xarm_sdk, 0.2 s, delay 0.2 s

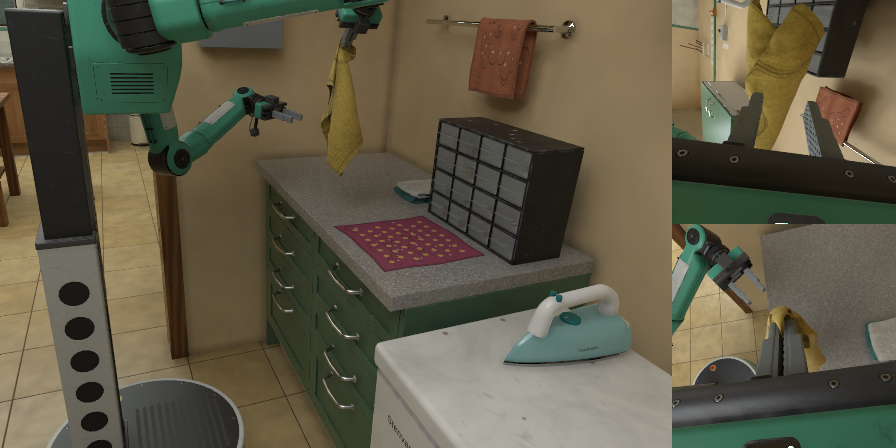R 629 90 1414, 0 71 -71, 100 -1 0, 2. L 542 278 1168, 57 -81 -14, 82 57 1, 41. Base. Camera 4 -1299 1485, 38 85 -38, 92 -39 5
right.set_servo_cartesian([629.4, 89.7, 1414.4, -179.7, -45.1, 89.2])
right.set_gripper_position(18)
left.set_servo_cartesian([542.3, 278.3, 1168.0, 176.5, 82.2, 121.5])
left.set_gripper_position(315)
base.move(0.0, 0.0, 0.0)

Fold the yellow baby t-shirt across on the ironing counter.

right.set_servo_cartesian([628.7, 90.7, 1414.5, -179.7, -45.1, 89.2])
right.set_gripper_position(0)
left.set_servo_cartesian([542.1, 279.1, 1168.0, 176.2, 82.1, 121.2])
base.move(-0.2, -0.1, 0.0)
